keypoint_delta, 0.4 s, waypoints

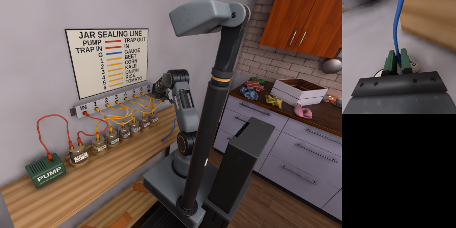R 21 598 1203, 36 63 69, -42 77 -49, 13. Base. Camera 757, 5 53 85, 99 -10 0

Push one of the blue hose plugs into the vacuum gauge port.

R494500504495510495506490507 B500500500
